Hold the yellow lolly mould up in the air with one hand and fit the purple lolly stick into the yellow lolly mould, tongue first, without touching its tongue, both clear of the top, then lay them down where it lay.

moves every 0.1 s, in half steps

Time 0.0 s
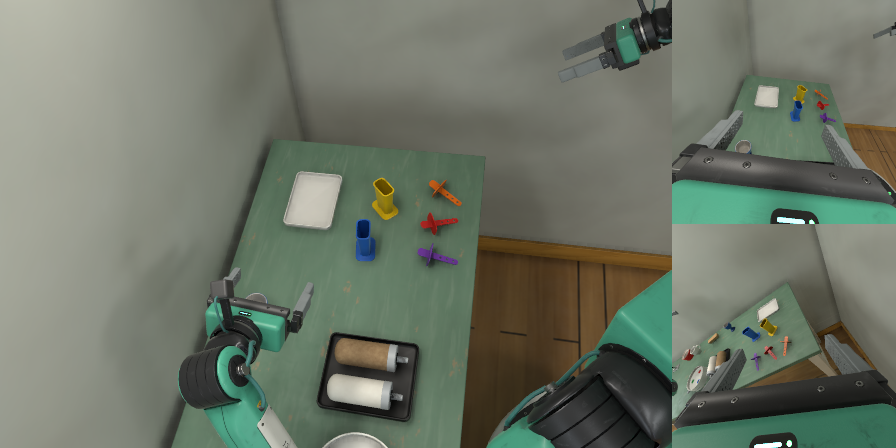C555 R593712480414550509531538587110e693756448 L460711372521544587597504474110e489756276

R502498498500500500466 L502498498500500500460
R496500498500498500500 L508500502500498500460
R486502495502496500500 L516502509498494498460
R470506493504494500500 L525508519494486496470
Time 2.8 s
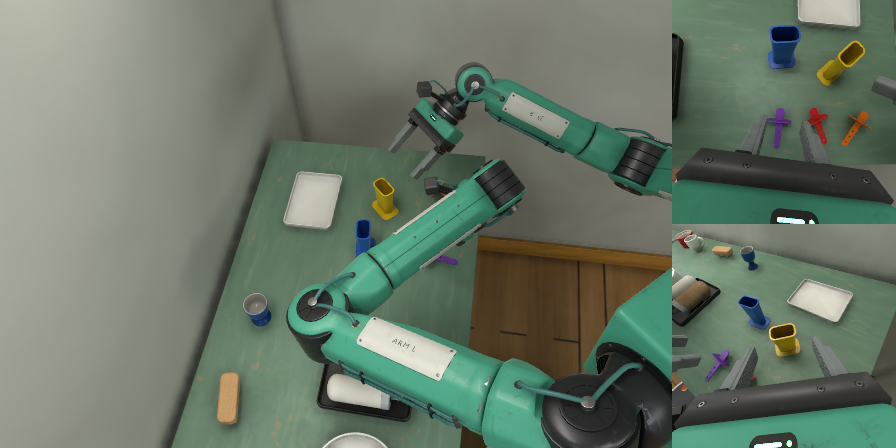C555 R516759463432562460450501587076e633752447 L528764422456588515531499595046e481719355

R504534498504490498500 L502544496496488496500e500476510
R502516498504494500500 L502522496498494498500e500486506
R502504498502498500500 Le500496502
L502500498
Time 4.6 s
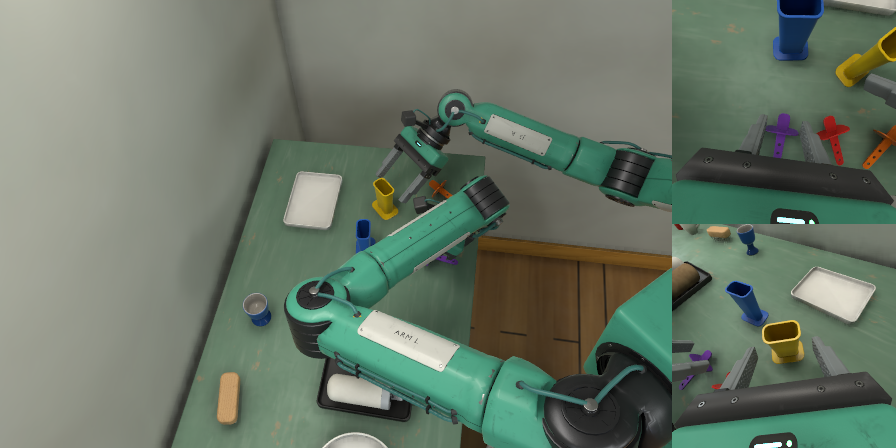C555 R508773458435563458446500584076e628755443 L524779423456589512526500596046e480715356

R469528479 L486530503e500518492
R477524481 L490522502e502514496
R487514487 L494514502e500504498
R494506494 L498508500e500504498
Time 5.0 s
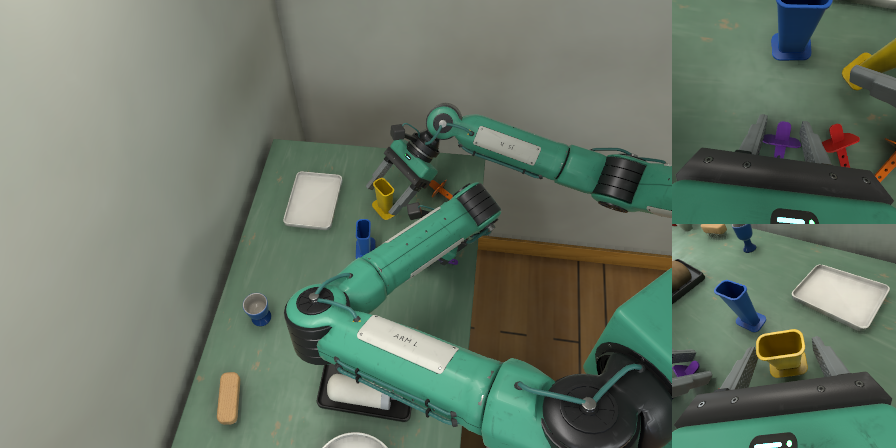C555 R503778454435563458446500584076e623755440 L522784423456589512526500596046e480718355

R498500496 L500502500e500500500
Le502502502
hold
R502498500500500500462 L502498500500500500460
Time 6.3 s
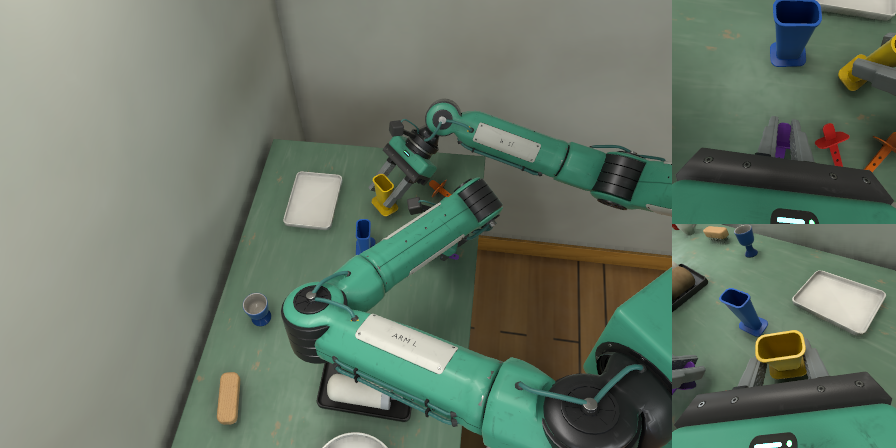C555 R503773454435563458446500584045e623754440 L522777424456589515528498596017e479716354

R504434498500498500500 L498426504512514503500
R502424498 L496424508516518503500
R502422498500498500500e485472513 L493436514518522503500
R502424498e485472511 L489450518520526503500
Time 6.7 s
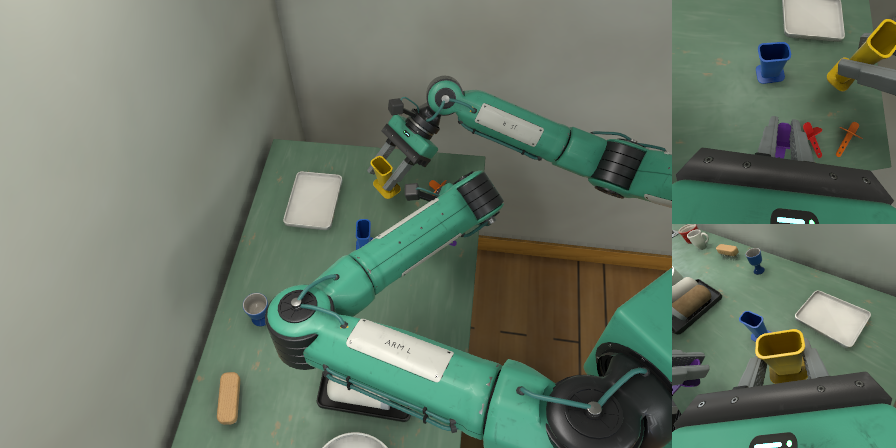C555 R503757454435563457445500584045e622749444 L520762426458585532542487590017e475708349

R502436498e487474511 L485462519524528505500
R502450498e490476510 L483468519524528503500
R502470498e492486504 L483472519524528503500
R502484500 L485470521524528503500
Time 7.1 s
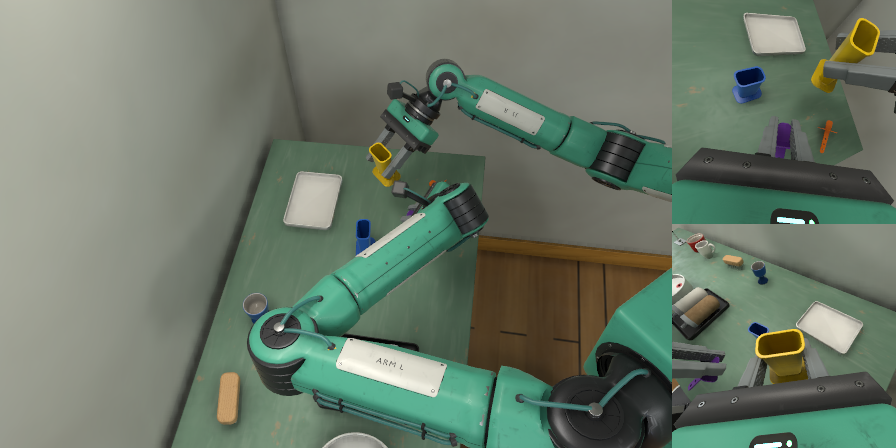C555 R503748454435563457445500584045e620744446 L516756431465576554560474575017e470705339

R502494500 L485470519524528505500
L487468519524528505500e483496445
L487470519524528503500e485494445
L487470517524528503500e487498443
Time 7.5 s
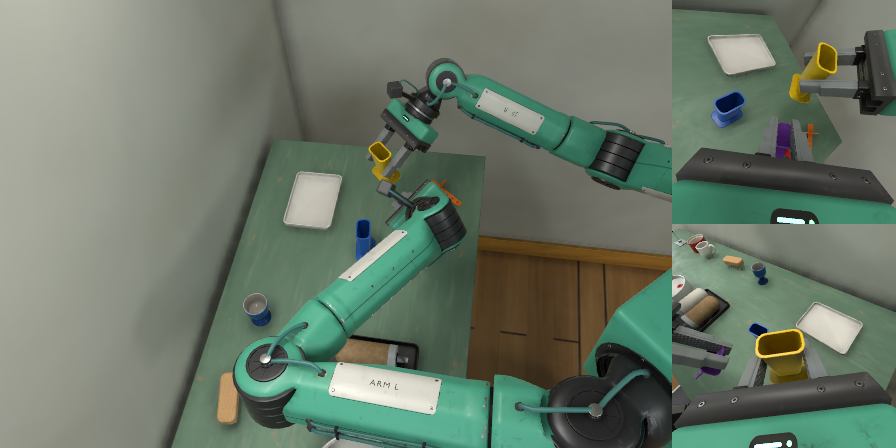C555 R503748454435563457445500584045e620744446 L513749435476564573575464556017e466704327

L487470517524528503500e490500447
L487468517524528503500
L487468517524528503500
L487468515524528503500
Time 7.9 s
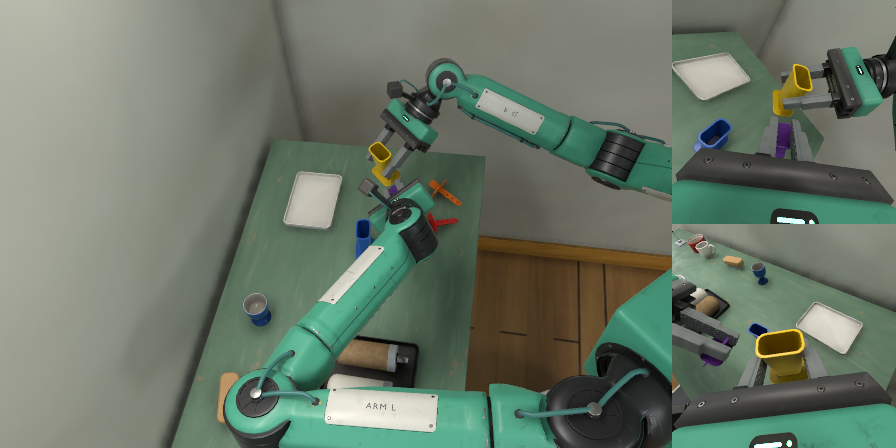C555 R503748454435563457445500584045e620744446 L509743439491549587585459532017e464704316

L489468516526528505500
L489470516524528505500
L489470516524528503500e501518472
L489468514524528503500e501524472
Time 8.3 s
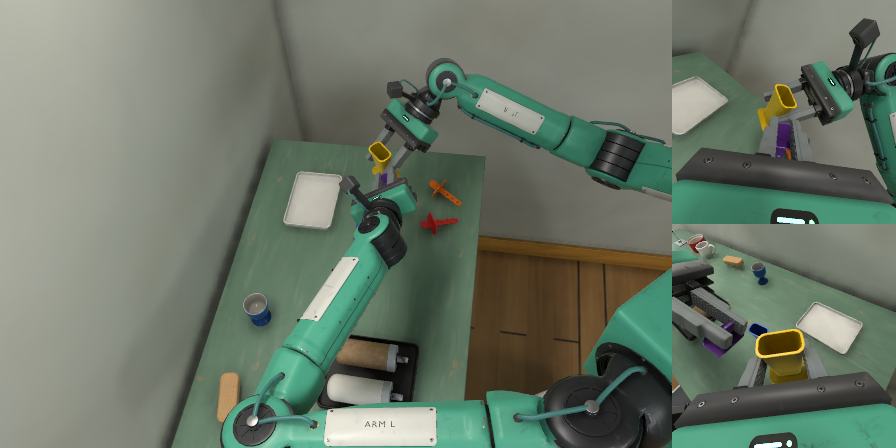C555 R503748454435563457445500584045e620744446 L506736442510533594590458506017e463706308

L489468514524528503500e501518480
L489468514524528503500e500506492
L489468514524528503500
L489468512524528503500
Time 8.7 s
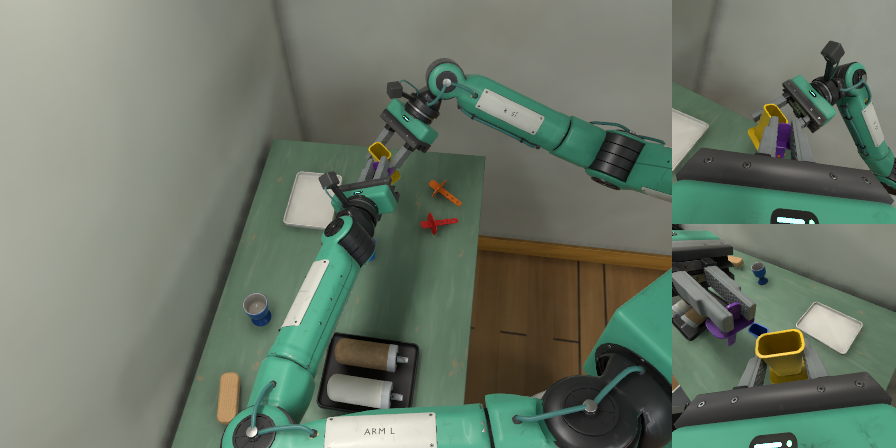C555 R503748454435563457445500584045e620744446 L503730445529516594590461479017e464707305

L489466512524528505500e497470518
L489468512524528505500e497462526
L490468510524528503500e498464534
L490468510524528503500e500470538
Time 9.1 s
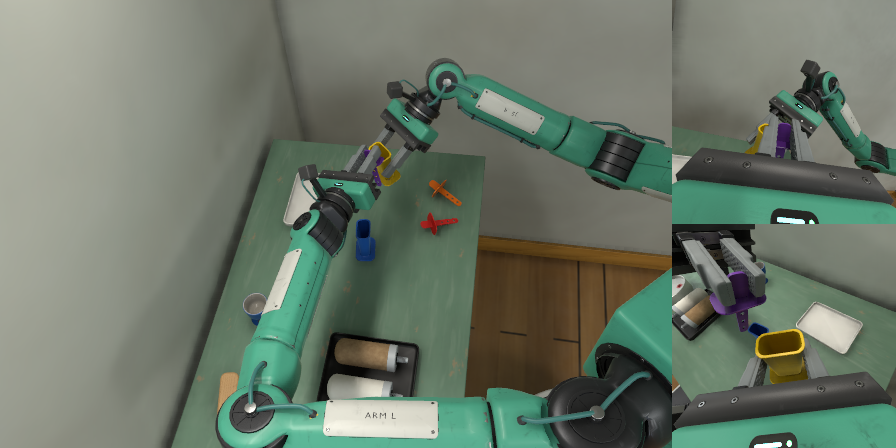C555 R503748454435563457445500584045e620744446 L500723448548501588584470455017e463700309

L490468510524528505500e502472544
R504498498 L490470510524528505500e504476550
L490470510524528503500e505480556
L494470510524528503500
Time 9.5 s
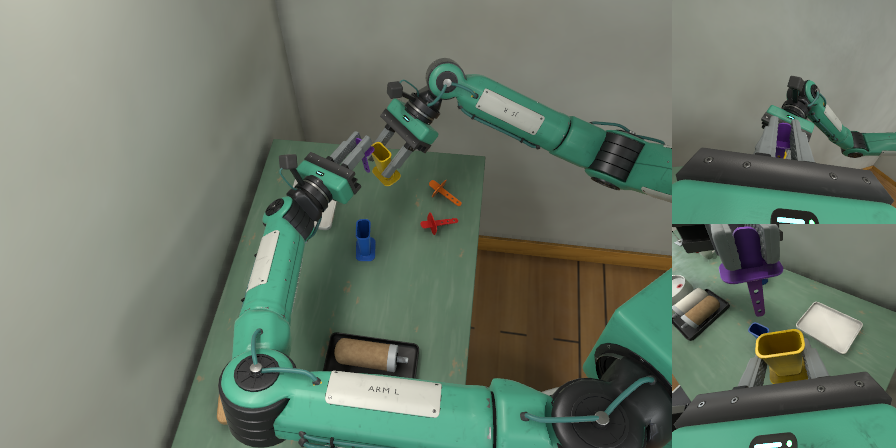C555 R503748454435563457445500584045e620744446 L497717450565487575573483434017e464695319

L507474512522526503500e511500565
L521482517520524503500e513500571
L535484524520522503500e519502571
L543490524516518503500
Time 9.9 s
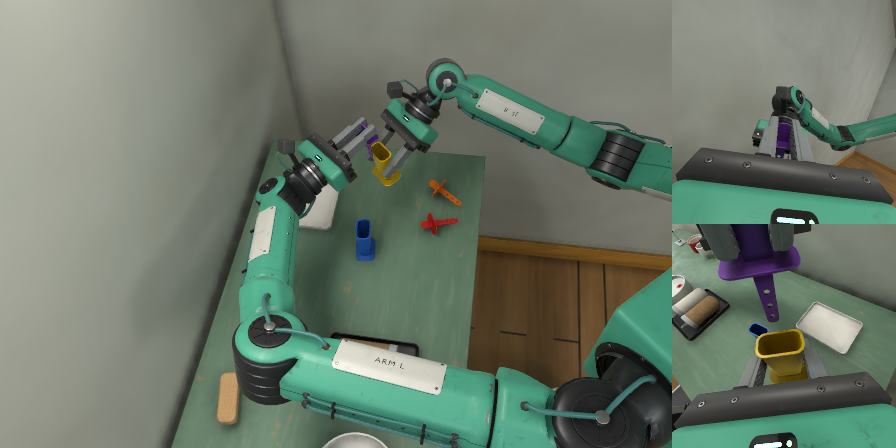C555 R503748454435563457445500584045e620744446 L501713454578479559560496420017e467694332

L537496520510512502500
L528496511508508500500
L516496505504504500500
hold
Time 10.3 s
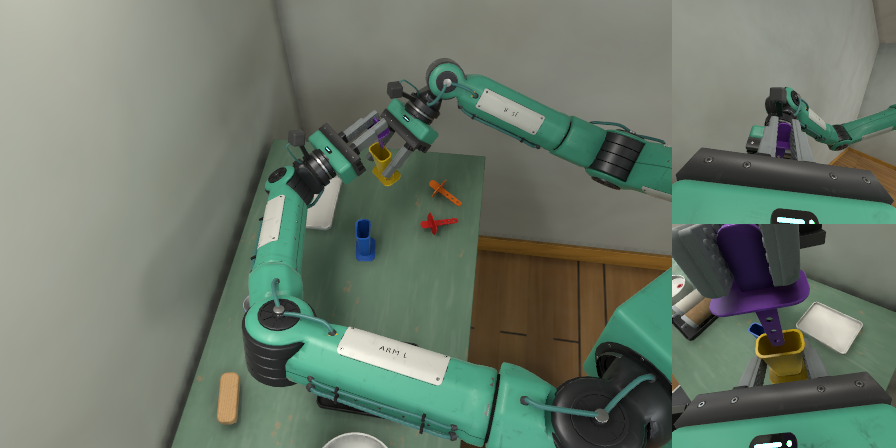C555 R503748454435563457445500584045e620744446 L506713456581477554556499417017e469695339

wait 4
R504498500
hold
hold
L504498500
hold
hold
R504498498500500504500 L506498498500500504500
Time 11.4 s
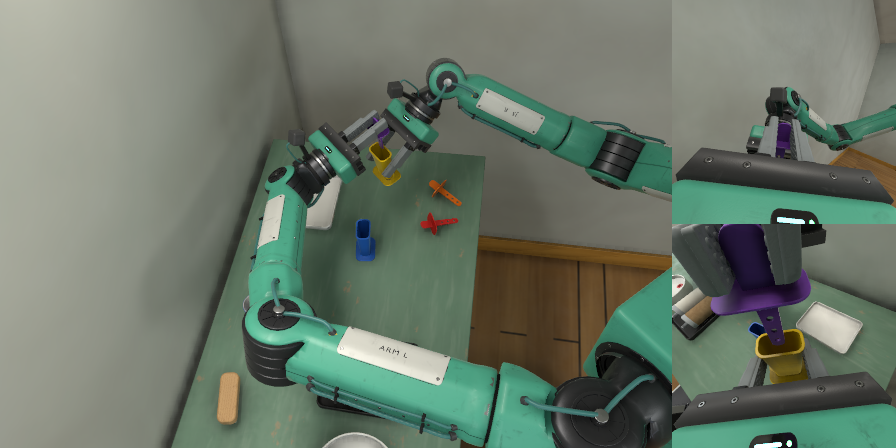C555 R503748454435563457445500584045e620744446 L506713457581477554556499417017e469695339

R504496498496500508500 L508500500498500506500e503486512
R504496500493500514500 L512500501498500510500e505476516
R504494500491498516500 L514504501497502512500e505478512
R504496498491498514500 L512516501496500510500e505490516
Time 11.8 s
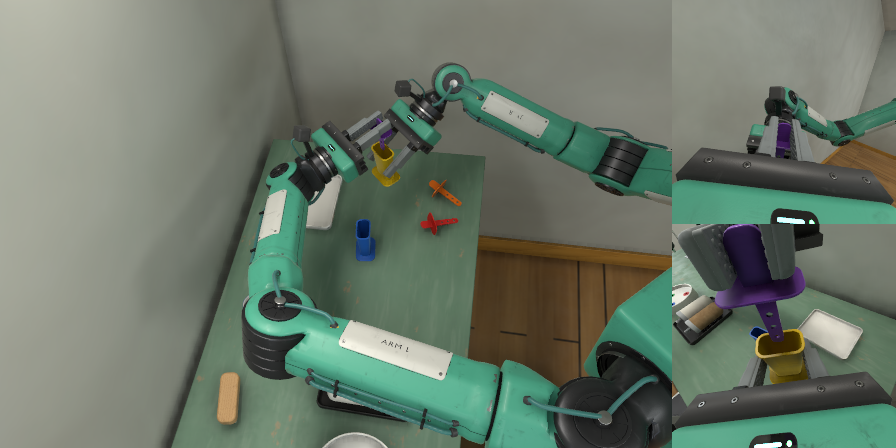C555 R503748454430554454445499583045e622747444 L508714457582484554555502417017e469691339

R502494498496500508500 L508528502498500506500
L506542500
R502496500500500502500 L502546500
L502546498
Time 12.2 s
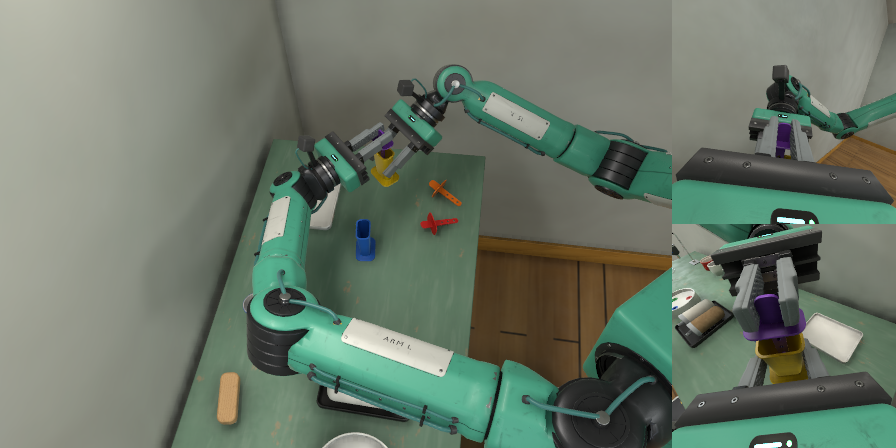C555 R503748454428552453445499583045e622749444 L508724457583485555555502417017e470694342

R502498500 L504538498
L504526498
L504518498
L504510500
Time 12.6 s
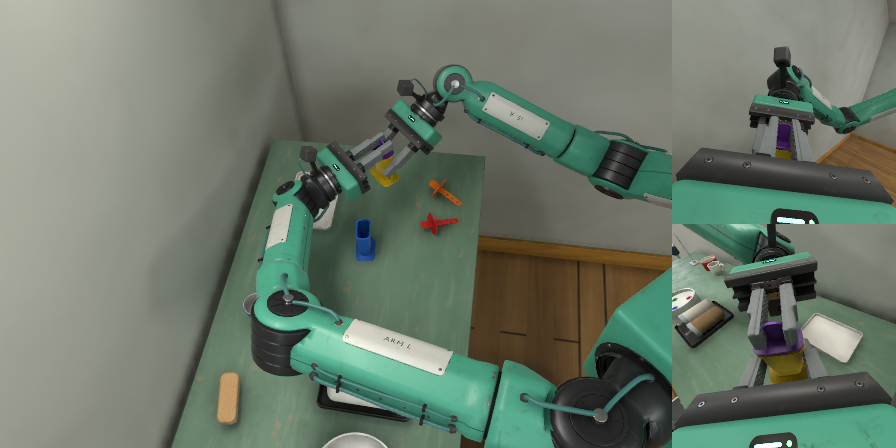C555 R503748454428552453445499583045e622749444 L508730457582485555555502417017e471698343

L504504500
hold
hold
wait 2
L502500498500500502533
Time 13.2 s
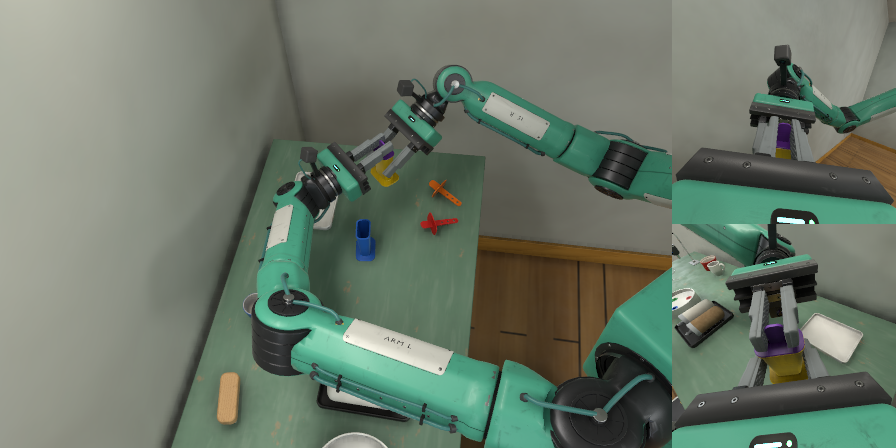C555 R503748454428552453445499583045e622749444 L508730457582485555555502417017e471698343

hold
hold
hold
hold
L498494496
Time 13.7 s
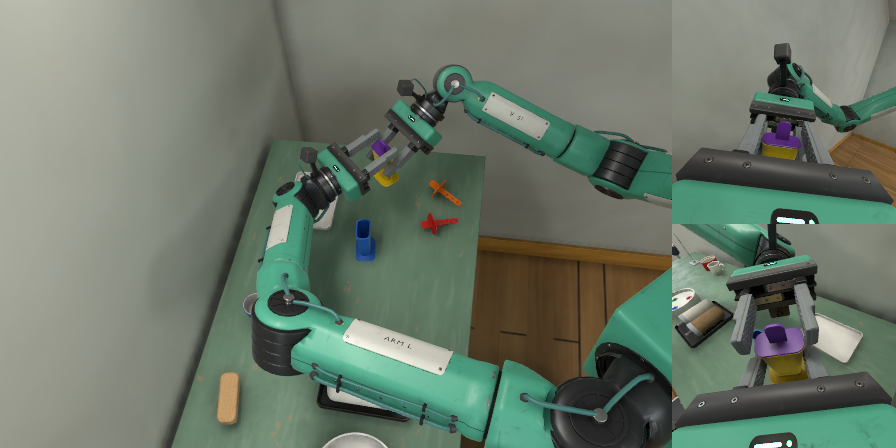C555 R503748454428552453445499583045e622749444 L508730457583486555555502417050e471698343

L492492492
L485490485
L477488481498500502500
R504506498 L467486476494496504500
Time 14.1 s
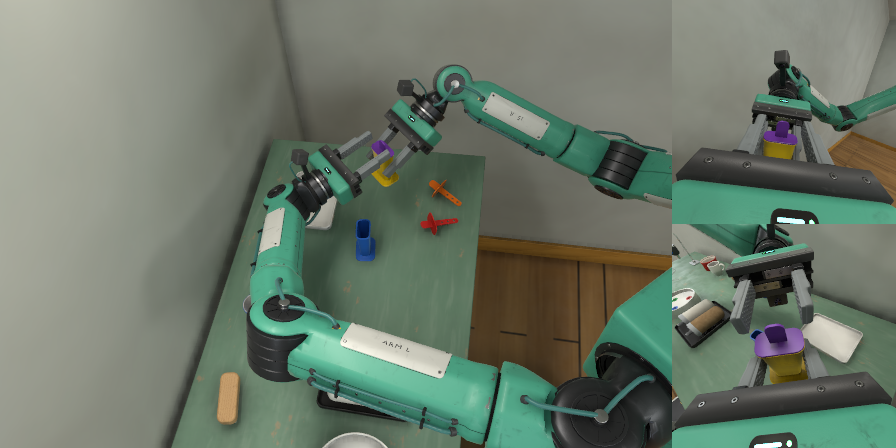C555 R503748454428552453445499583045e622749444 L503729454582487555556502417050e470696340

R502514498 L461486474490494508500
R502526498 L457488472487492513500
R502538498 L455492472483490517500
R502554500498500500500 L455494472479488519500
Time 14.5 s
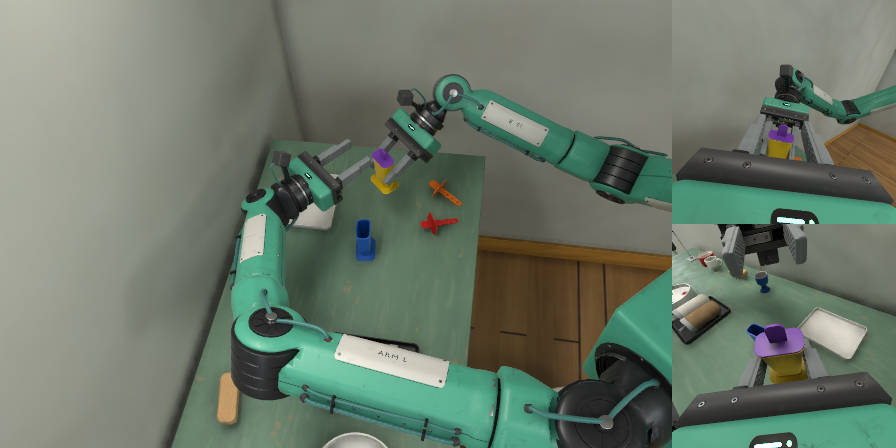C555 R503755454428552453445499583045e623752442 L493727448579502561561499421050e467689332

R500562500 L457496472477486521500
R500568498 L457498474475484523500
R500568498500500502500 L457496474475484523500
R500558498 L461496474477488521500
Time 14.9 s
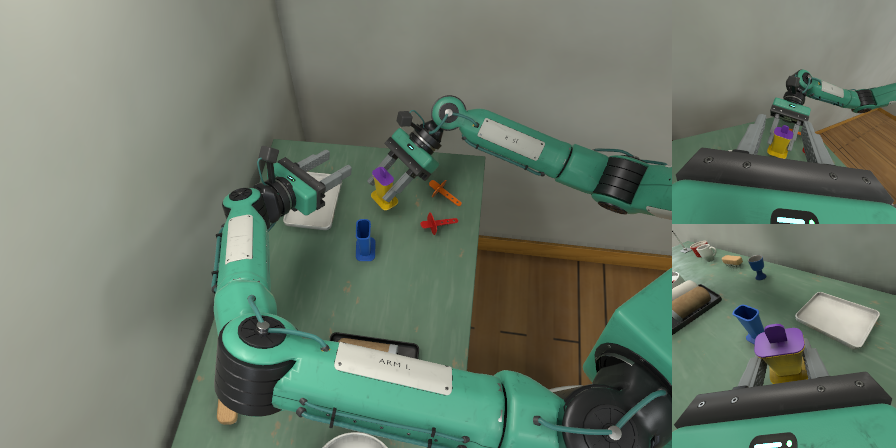C555 R502770454428551453445500583045e624756439 L483727442569526567570496429050e466676323

R502546500e491512482 L467498478479490519500
R502532500 L477498483483492515500
R502524498 L483498487487492511500
R504512500 L490498492494496508500
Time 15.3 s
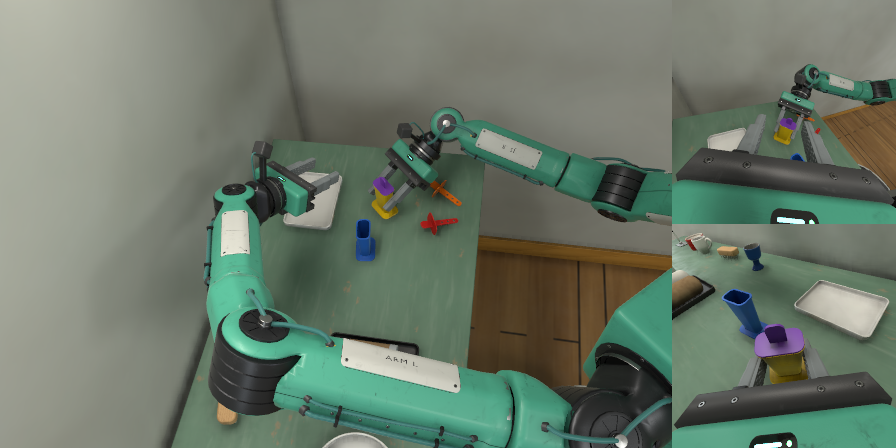C555 R502778454428551453445499583045e623758436 L478727439562540568575495434050e468667320

R504504500 L496496496498498504500
hold
hold
R502500500500500500500
hold
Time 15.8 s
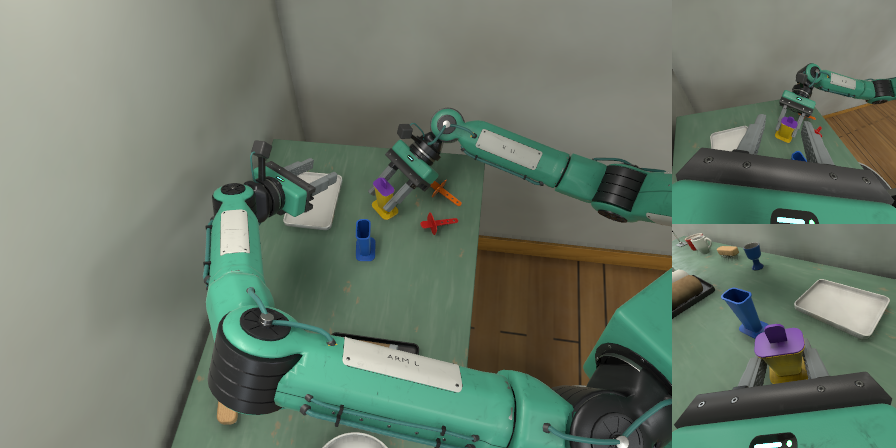C555 R502778454428551452445500583045e623758436 L477727439561540568575495435050e468665320

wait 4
L504498500
hold
hold
hold
R502500500500500500535
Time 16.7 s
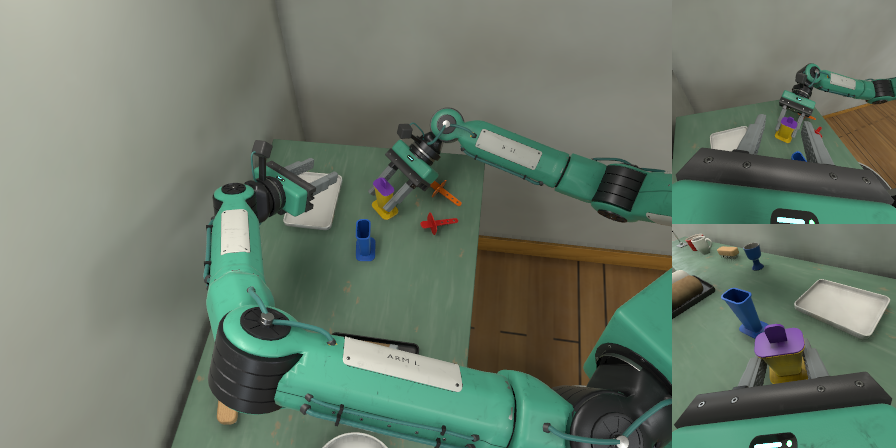C555 R502778454428551452445500583047e623758436 L478727439561540568575495434050e468665320

hold
hold
hold
R508494500
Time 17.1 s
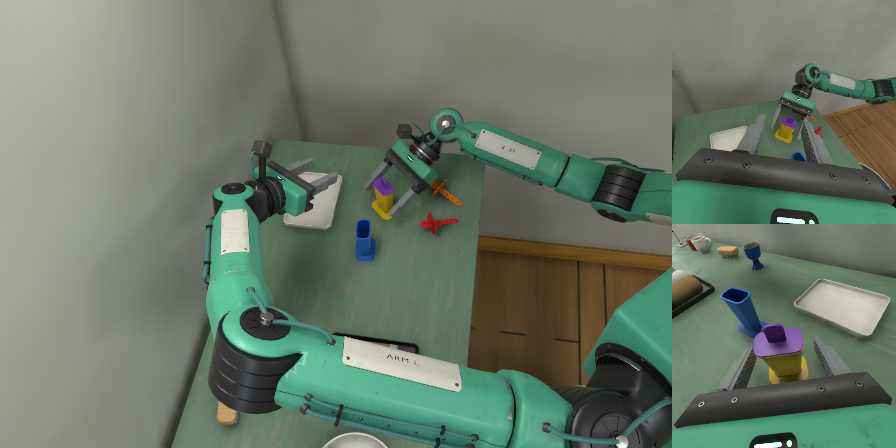C555 R502778454428551452445500583080e623758436 L478727439561540568575495434050e468665320

R514490505
R523482513
R537472522
R551464532
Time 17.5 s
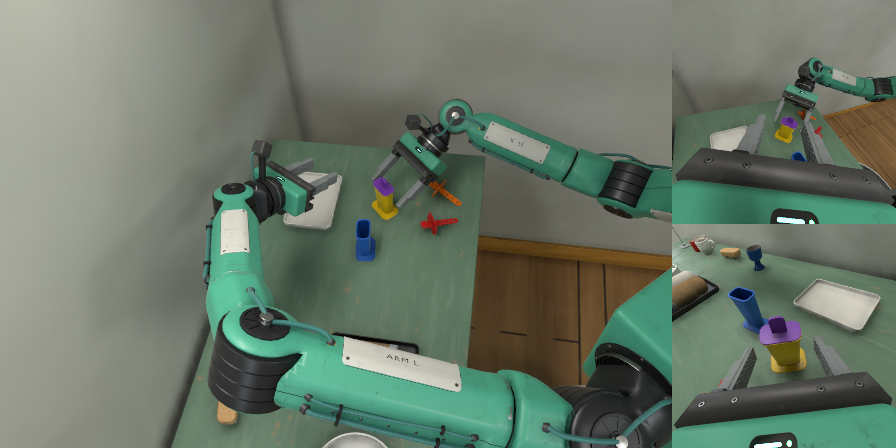C555 R508774458428551452445500583080e627759438 L478727439561540568575495434050e468665320

R562456539
R566454541
R566454541
R554460535
